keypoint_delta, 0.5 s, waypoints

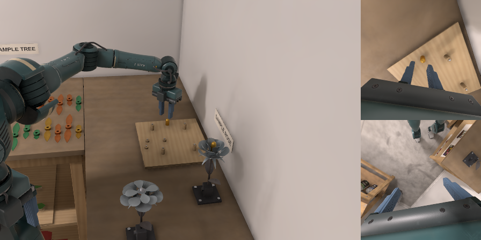R -265 558 432, 0 100 0, 47 0 88, 110. L -4 832 1292, 0 100 -1, 83 -1 -56, 32. Base. Camera 1800, 4 55 83, 100 -6 0

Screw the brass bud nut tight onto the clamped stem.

R500500500 L508532502502499501502499501 B500500500
